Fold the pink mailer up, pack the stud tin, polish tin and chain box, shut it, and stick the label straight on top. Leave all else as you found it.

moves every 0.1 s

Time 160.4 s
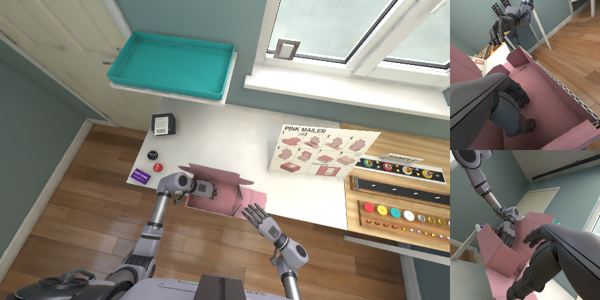C569 R527696242446567551452426547090t515494624i525599625m505599625r485599622l461597606e554635148 L473711269499600502402499522032t515477624i523429626m505429625r487429621l467429609e428651203 E507569

R489500501 L487509500 B500487500
R490500501 L488509500 B500488500
R493500500 L492509499i501492501 B500491500
R495500500 L494509500 B500495500
R498500500
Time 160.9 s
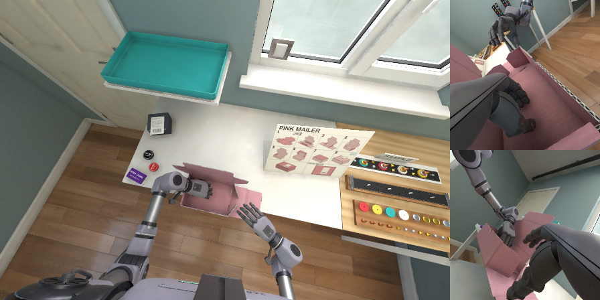C569 R526696243446567551452426547090t515494624i525599625m505599625r485599622l461597606e553636149 L472711270499600501403499523032t515477624i522431625m505429625r487429621l467429609e427650205 E507569

L498508499
Li501490502
hold
hold
R515507487 L501494499500500500500t500503500i501489501m500498500r500498500l500498500
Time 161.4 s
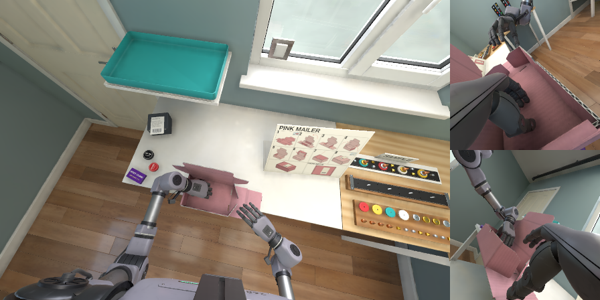C569 R526696243446567552452426547090t515494624i525599625m505599625r485599622l461597606e553636149 L471711271499600502403499523033t515476624i523427626m505429625r487429621l467429609e426650205 E507569

R527515475 L502486499500500499500t500506500i501485501m500494500r500494500l499494500
R528526477500502500500 L508479496499500496500t500509500i501492499m500491500r499491500l498491500
R520533490500503499500 L512475493497501492500t500511500i500497499m500490500r499490500l498492500
R511529508500502499500 L519474491496502488500t500511500i500498499m500489500r499489500l498490500
R506519520500502500500 L528478488496503487500t500512500i501495500m500489500r499489500l498491499
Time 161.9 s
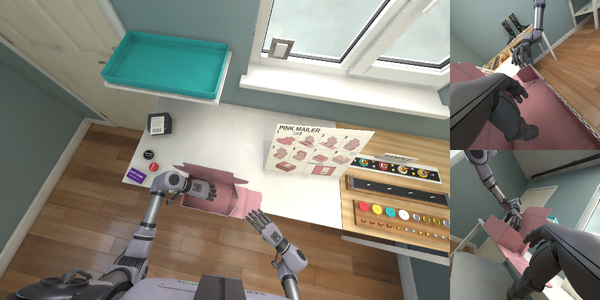C569 R538710238448567553454425548090t515494624i525599625m505599625r485599622l461597606e560638152 L479699267513599497404514524061t515490625i524414626m505415625r486415621l464415610e426650204 E507569

R504509526 L537486488497504489500t500511500i501491500m500489500r499489500l498491498
R502502524 L543492489497504492500t500512500i501490500m500489500r499489500l498491497
R502499515 L546494489498504494500t500511500i501490500m500489500r499489500l498491497
R501499505 L545496489498504494500t500509500i501492500m500491500r499492500l498492497
L540502489498504495500
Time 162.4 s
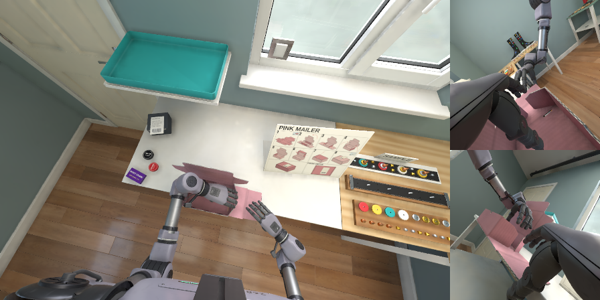C569 R539711247449567554454426549090t515494624i525599625m505599625r485599622l461597606e560642159 L503695260527596491409528531094t515507624i525399626m505399625r484399622l461402605e446651201 E507569

L530510492499504496500i500498500r500498500
L517519496
L507526499
L502524500
L500518500
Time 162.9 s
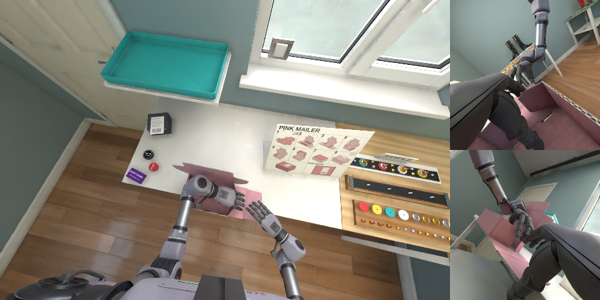C569 R538711247449567554454426549090t515494624i525599625m505599625r485599622l461597606e560642159 L510706258529595489411531533095t515508624i526398626m505398625r484398622l461402605e454651202 E507569

L500513499
L499508500
hold
hold
L500504499499500499500t499502500
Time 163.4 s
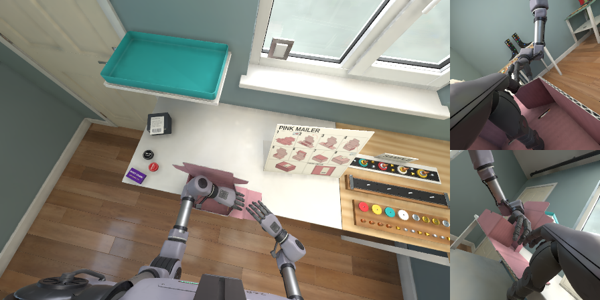C569 R538711247449567554454426548090t515494624i525599625m505599625r485599622l461597606e560642159 L510708259528595490410530533095t516507624i526398626m505398625r484398622l461402605e453651202 E507569

hold
hold
L499503499i501495498m500508500r501507500l501505502
Li500503500m500515500r501515502l501506503
Li498515503m500513501r501515501l503512504
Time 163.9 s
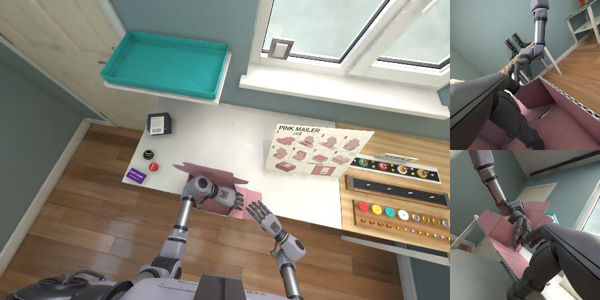C569 R538711247449567554454426548090t515494624i525599625m505599625r485599622l461597606e560642159 L510708259528595490410530533088t515508624i525401626m505408625r485408623l462408608e454651203 E507569

Li499515503m500514499r501515500l503512504
Li499515502m500514498r501514499l503512503
Li499515500m500514497r501514498l503513502
Li499515500m500514497r501514497l503513501
Li499515499m500513496r501514497l503513500
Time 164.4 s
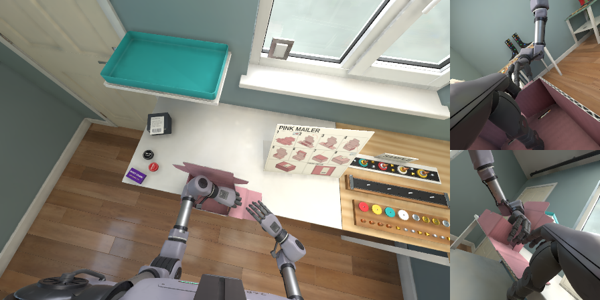C569 R538711247449567554454426549090t515494624i525599625m505599625r485599622l461597606e560642159 L510708258528595489410530533063t515508624i522431629m505430622r487430620l467429612e454651203 E507569

Li499515498m500513495r501513496l503513499
Li499515497m500512495r501513495l503513499
Li499509498m500510496r501512494l503512498
Li500500499m500510497r501512494l502510498
Li501493501m500509496r501511493
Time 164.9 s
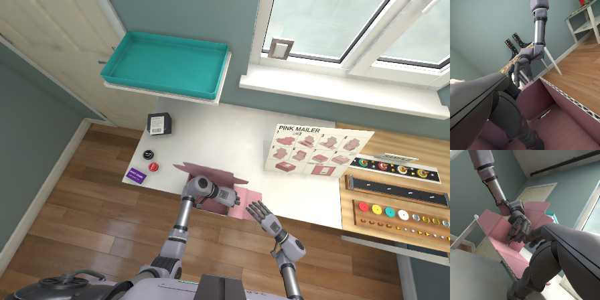C569 R538711247449567554454426548090t515494624i525599625m505599625r485599622l461597606e560642159 L510708258528595490410530533047t515508624i521445626m505447616r489450612l471447610e454651203 E507569

Li500495500m500509496r501511493l501504498
Li500503499m500509496r501510492
Li499507498m500509496r501509494
Li499507497m500509495r501508495l500502498
Lm500509494r501507499l501503498
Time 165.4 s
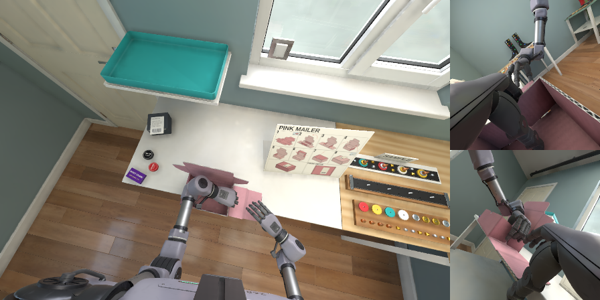C569 R538711247449567554454426548090t515494624i525599625m505599625r485599622l461597606e560642159 L510708258528595490410530533038t515508624i521449624m505461610r490464603l472452607e454651203 E507569

Li500503498m500508494r501506499l501503498
Li500504498r500502502l501503497
Li500504498m500499500r500496505
Li500503497m500493504r499491506l500503498
Li500502498m500492505r499493502l501503497
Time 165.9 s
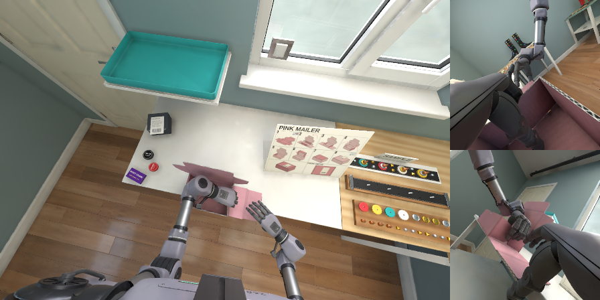C569 R538711247449567554454426548090t515494624i525599625m505599625r485599622l461597606e560642159 L510708258528595490410530533035t515508624i520454620m505462608r490461609l473456603e454651203 E507569

Li500502497m500492505r499493500
Li500503497m500498502r500500498l500502497
Li500504497m500501500r500503498l500502497
R499500500 Li500504496m500503498l501503497
R496498501500496500500 Li500505496l501503496
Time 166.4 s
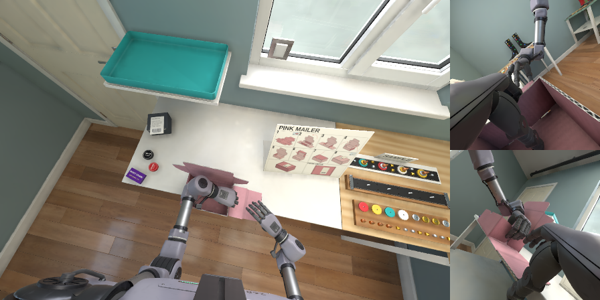C569 R538711246448567553454426548090t515494624i525599625m505599625r485599622l461597606e560642159 L510708258528595489410530533034t515508624i520459616m505459610r490461606l473460599e454651203 E507569

R493494502500492500500 Li500504496l501504496
R491487504500491500500 Li500504496l501503496
R489480504500491500500 Li500503496
R489473503500494500500t501502501 Li500503496l500500501
R491467502 Li500502496l500498503
